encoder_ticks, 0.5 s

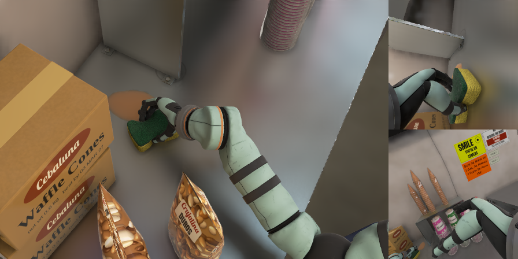R joints 63 69 -29 120 -108 42 -100, 468 -78 404, -3 96 -28, 99 5 9, 81, tips 13 -10 103, 18 89 104, 3 90 105. L joints 14 46 14 83 38 -61 3, 511 608 23, 14 52 -84, -99 0 -17, 38, tips 12 -12 105, 17 -63 105, 4 -64 105. Torso joints 295. Camera 53 791 879, 42 -27 -87, -42 -90 7
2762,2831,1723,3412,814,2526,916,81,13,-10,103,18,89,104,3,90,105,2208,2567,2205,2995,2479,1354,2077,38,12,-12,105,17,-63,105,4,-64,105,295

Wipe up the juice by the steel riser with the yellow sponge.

2763,2830,1721,3409,815,2526,914,81,13,-10,103,18,89,104,3,90,105,2211,2566,2201,2985,2474,1364,2072,18,13,-26,103,17,-56,104,4,-59,104,295
